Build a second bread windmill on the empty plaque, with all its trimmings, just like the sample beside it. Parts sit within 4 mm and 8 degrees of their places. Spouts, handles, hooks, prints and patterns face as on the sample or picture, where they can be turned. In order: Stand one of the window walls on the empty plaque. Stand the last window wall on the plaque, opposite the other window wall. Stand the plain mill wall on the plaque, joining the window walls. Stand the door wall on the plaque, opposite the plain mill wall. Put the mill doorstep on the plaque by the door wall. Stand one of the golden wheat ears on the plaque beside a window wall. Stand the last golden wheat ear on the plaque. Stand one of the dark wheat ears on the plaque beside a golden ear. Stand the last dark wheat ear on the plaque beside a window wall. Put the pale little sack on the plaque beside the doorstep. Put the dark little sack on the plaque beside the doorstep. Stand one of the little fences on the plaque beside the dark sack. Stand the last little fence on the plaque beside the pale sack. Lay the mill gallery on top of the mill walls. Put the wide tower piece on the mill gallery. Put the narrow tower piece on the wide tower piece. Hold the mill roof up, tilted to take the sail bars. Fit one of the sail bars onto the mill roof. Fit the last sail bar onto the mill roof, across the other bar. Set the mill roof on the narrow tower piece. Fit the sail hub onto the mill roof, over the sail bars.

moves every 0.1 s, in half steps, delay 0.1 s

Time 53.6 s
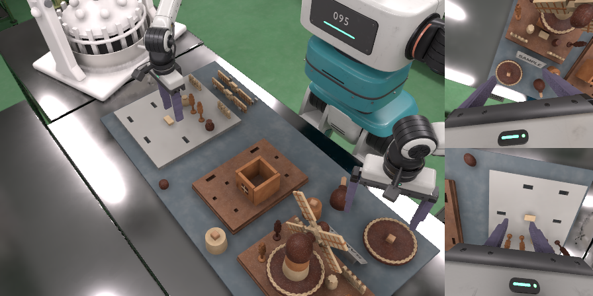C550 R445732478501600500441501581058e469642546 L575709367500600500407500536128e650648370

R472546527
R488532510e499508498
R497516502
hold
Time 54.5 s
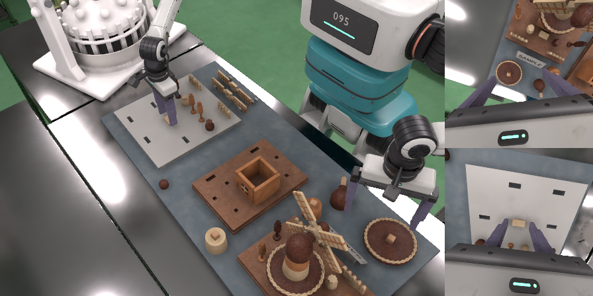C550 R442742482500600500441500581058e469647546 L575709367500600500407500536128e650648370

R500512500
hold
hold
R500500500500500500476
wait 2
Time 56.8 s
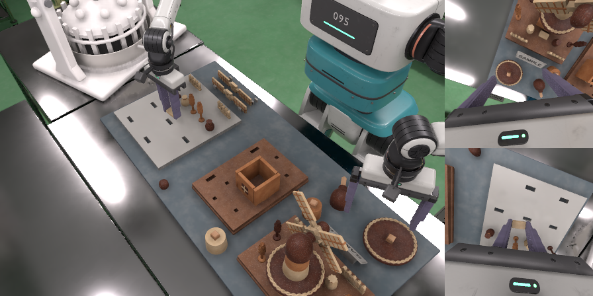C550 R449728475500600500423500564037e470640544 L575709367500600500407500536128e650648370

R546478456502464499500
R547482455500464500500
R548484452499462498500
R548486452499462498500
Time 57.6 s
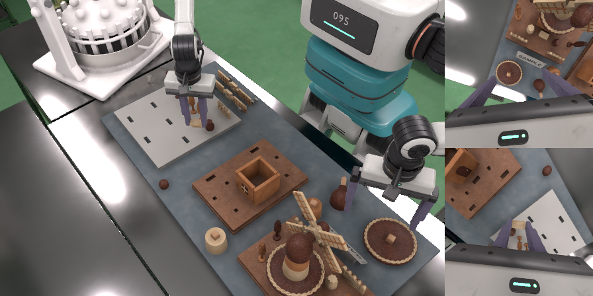C550 R470721454500600500401500512037e471637526 L575709367500600500407500536128e650648370

R550496451498462501500
R550496451498464501500
R551496453500464500500
R549500454499462498500
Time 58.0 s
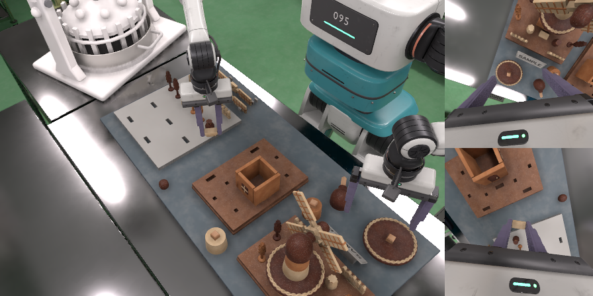C550 R481720444500600500401500484037e473636515 L575709367500600500407500536128e650648370

R549502454499462498500
R548504452500464500500
R550506451498464501500
R549516454498466501500
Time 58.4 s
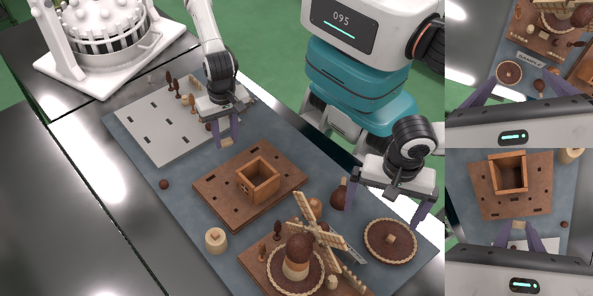C550 R492721433500600500410500456037e477638504 L575709367500600500407500536128e650648370

R546528456500470500500
R533544467500480500500
R515558483
R503558498499498498500
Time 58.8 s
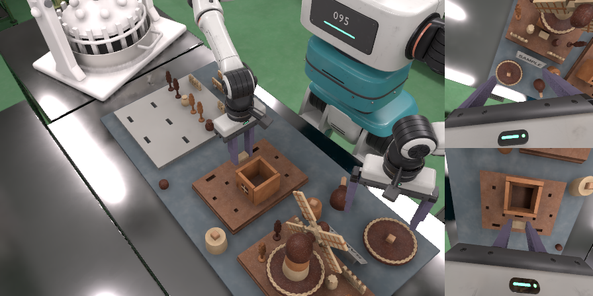C550 R501729425500600501420500440037e481644495 L575709367500600500407500536128e650648370

R498546501
R500528500
R500512500498500501500
hold
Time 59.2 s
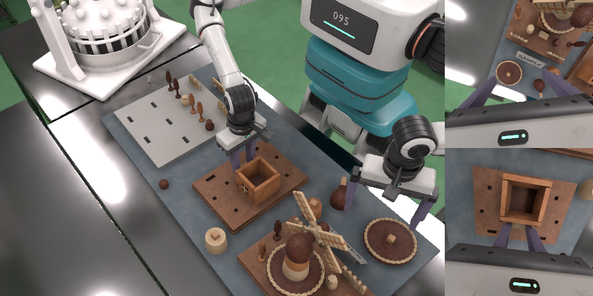C550 R501737425500600500420500439037e481648494 L575709367500600500407500536128e650648370

hold
hold
R500504500
R500510500e505498492
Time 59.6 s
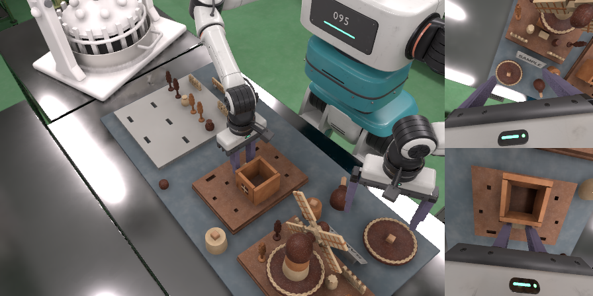C550 R500738425500600500420500439037e481648494 L575709367500600500407500536128e650648370

R500514500
R500514500
R500518500
R500518500
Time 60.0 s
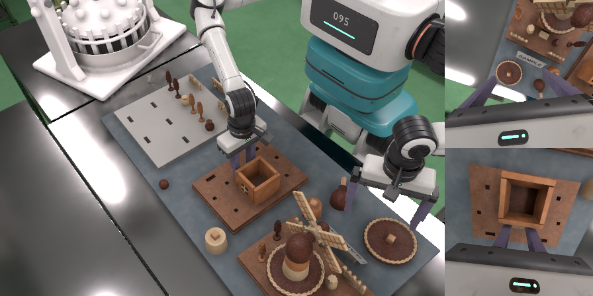C550 R500741425500600500420500439037e481649493 L575709367500600500407500536128e650648370

hold
R500504500
hold
hold
R500500500
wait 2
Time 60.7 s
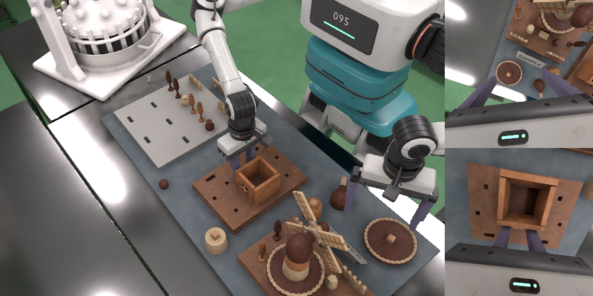C550 R501742425500600500420500439037e481649493 L575709367500600500407500536128e650648370

hold
R500500500500500500515
R500502500
hold
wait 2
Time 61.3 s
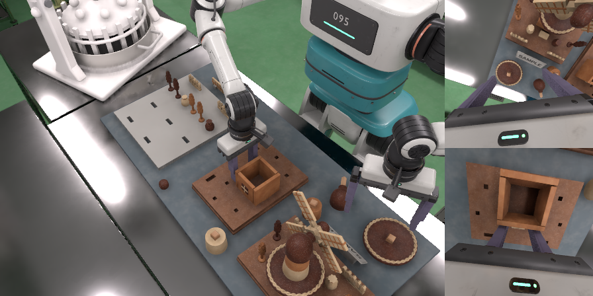C550 R501742425500600500420500439052e481649493 L575709367500600500407500536128e650648370

hold
R500488500
R500470500
R500446500
R498428501500500500481
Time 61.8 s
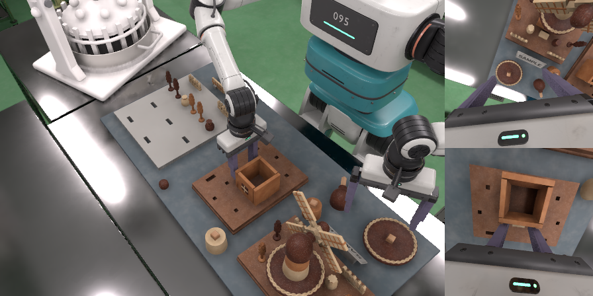C550 R500736425500600500420500439052e481646494 L575709367500600500407500536128e650648370

R494420509
R488424522499500498500
R474440548498500497500
R457460570495500496500
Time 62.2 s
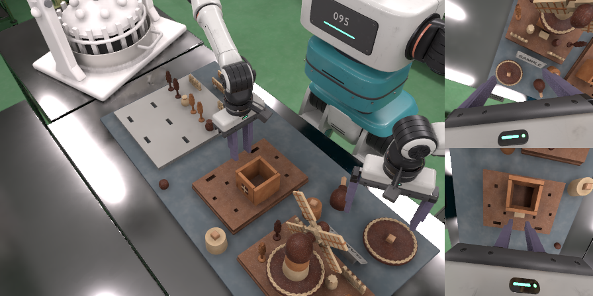C550 R497720431501600498420500439033e477637503 L575709367500600500407500536128e650648370

R452476584494502494500
R451484586494502494500e470496608
R451488586494500494500e479496611
R451494586494500494500
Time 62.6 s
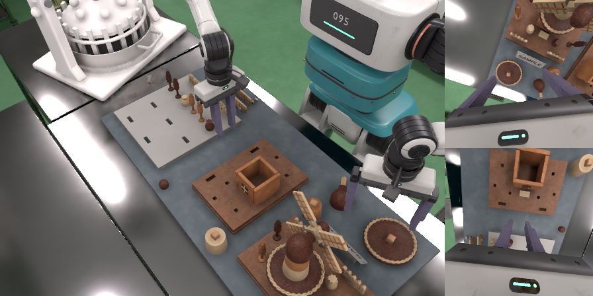C550 R487715449505600492420499440033e471636528 L575709367500600500407500536128e650648370

R451498586494500494500
R451502586496500493500
R451506586496502493500
R451512586494502494500
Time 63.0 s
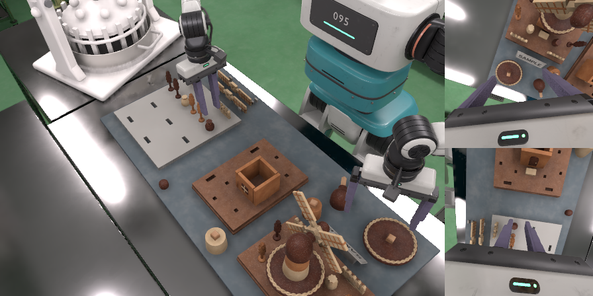C550 R476715468509599487420500441033e471641552 L575709367500600500407500536128e650648370

R454520580495500496500
R461526568495500496500
R474528545e514512541
R488526522
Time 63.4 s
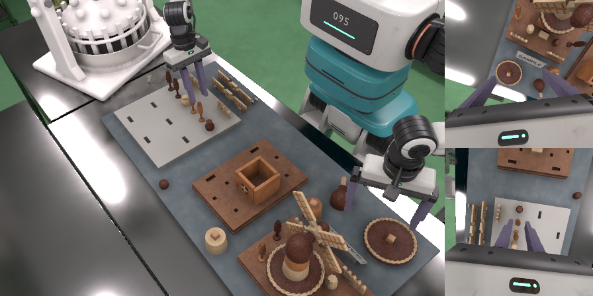C550 R468721483513598483419500441033e475646568 L575709368500600500407500536128e650648370

R496514505
R498506501
hold
hold
R502512496
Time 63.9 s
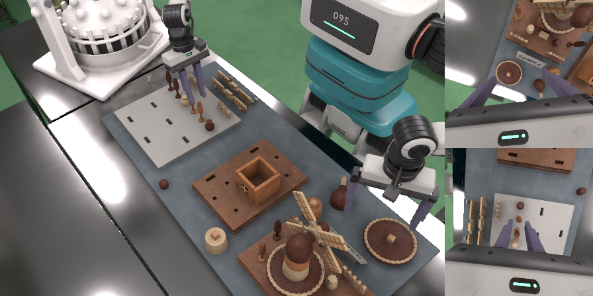C550 R467723484512598483419500441033e475646568 L575709367500600500407500536128e650648370

R504526495
R505542492
R506552491
R506546491
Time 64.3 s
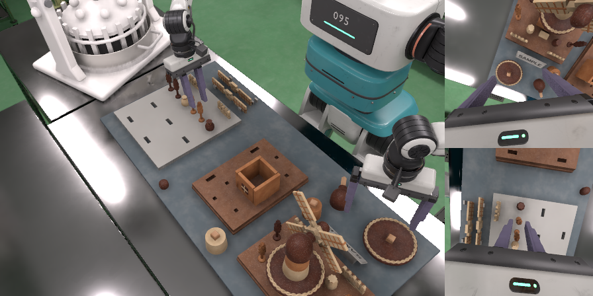C550 R468730483512598484419500441033e474649566 L575709367500600500407500536128e650648370

R503532493
hold
R502504499
hold
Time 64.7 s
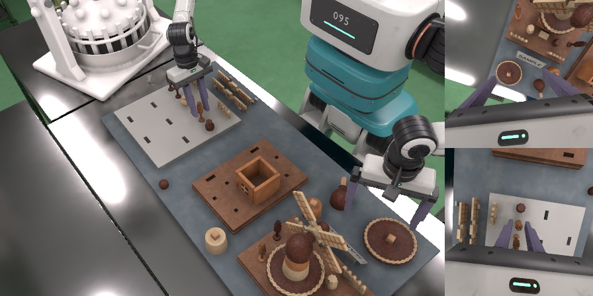C550 R469735482512598483419500441033e473650564 L575709367500600500407500536128e650648370

R500500500500500500478
hold
hold
hold
hold
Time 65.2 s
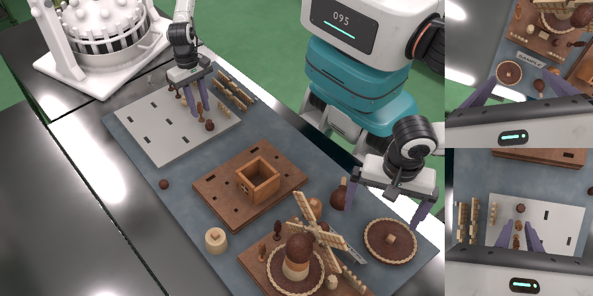C550 R469735481512598483419500441016e473650564 L575709367500600500407500536128e650648370

hold
hold
hold
R500488500500500500496
R500474500
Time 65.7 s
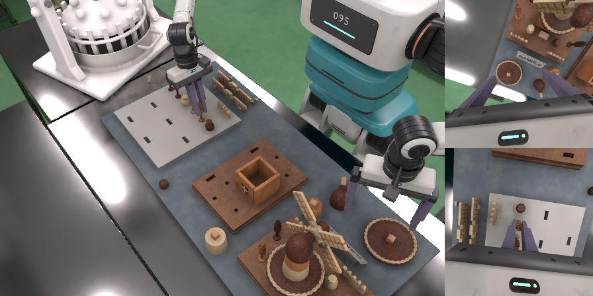C550 R469734482512598483419500441014e473650564 L575709367500600500407500536128e650648370

R500462500
R502454496
R508444476e496474483
R515438453
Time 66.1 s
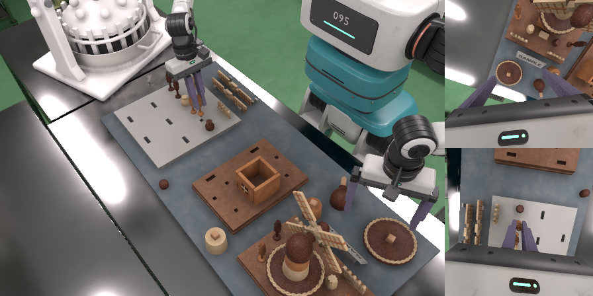C550 R469724479512598483419500441014e473646564 L575709368500600500407500536128e650648370

R521444429
R526456414
R529468405
R531476401
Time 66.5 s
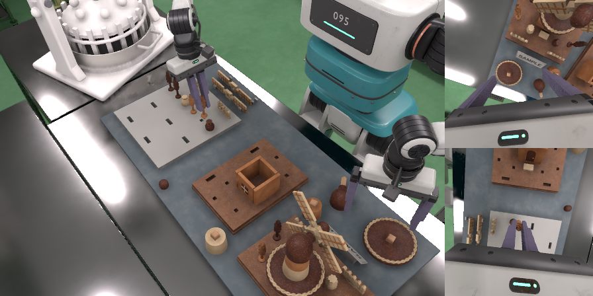C550 R475714462512598484419500441014e470641547 L575709367500600500407500536128e650648370

R531482401e499478406
R530486399
R530490399
R530496399
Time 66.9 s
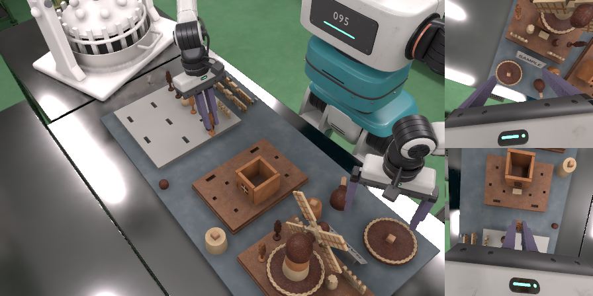C550 R482711439512598484419501441014e471637525 L575709367500600500407500536128e650648370

R530500399
R530502399
R530508399
R529516401
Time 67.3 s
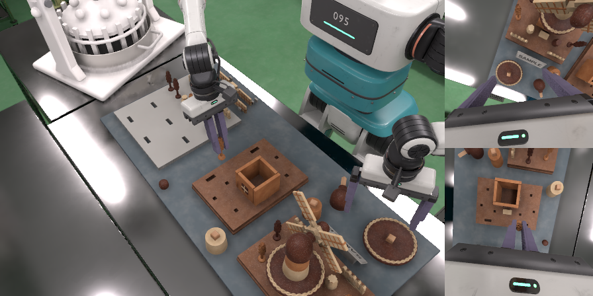C550 R488711417513598484419501441014e477639503 L575709367500600500407501536128e650648370

R528526403
R526534407
R521552425
R512564449
